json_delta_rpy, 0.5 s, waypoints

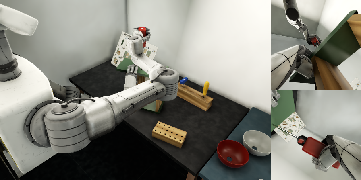R 831 156 1242, 99 -5 -12, 5 100 4, 0, tips 18 43 128, 23 57 132, 6 50 130, -11 55 129. L 746 178 1026, 79 61 6, 5 3 -100, 9, tips 18 -45 132, 28 -70 137, 7 -71 138, -11 -72 132. Base. Camera -47 -615 1736, 56 56 -61, 71 -71 0

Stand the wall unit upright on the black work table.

{"right": {"position": {"x": 1.7, "y": 0.0, "z": 75.0}, "rotation": {"roll": 2.3, "pitch": -1.8, "yaw": -0.1}, "thumb": {"thumb_x": -0.1, "thumb_y": 18.5, "thumb_z": -6.6}, "index": {"index_x": -0.9, "index_y": -11.8, "index_z": -4.4}, "middle": {"middle_x": -0.2, "middle_y": -0.3, "middle_z": -0.6}, "ring": {"ring_x": 0.2, "ring_y": -2.1, "ring_z": -0.4}}, "left": {"position": {"x": -20.6, "y": 48.5, "z": 5.2}, "rotation": {"roll": 1.1, "pitch": 0.3, "yaw": -0.2}, "grip": 0.00, "thumb": {"thumb_x": 2.7, "thumb_y": -27.2, "thumb_z": -14.6}, "index": {"index_x": -5.8, "index_y": 26.9, "index_z": -10.4}, "middle": {"middle_x": -1.3, "middle_y": 17.7, "middle_z": -7.5}, "ring": {"ring_x": -0.2, "ring_y": 6.5, "ring_z": -2.0}}, "base": {"forward": 0.1, "left": -0.1, "turn_left": 0.0}}
